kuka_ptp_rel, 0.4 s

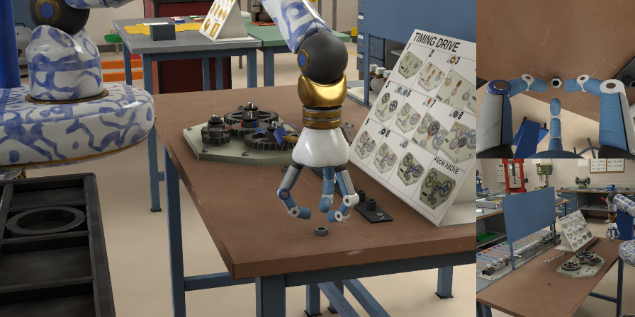R joints 25 67 -42 75 48 56 -74, 434 -421 30, -1 0 -100, 100 -4 -1, 31, tips 0 -24 133, 20 11 133, -20 11 133. Torso joints 579. Base. Camera 71 -1472 452, 21 94 -28, 97 -22 -3

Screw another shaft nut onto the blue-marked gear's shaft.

PTP_REL {A1 0.38, A2 1.87, A3 1.19, A4 -0.48, A5 0.67, A6 -2.41, A7 -0.58}
GRIP(31.0)
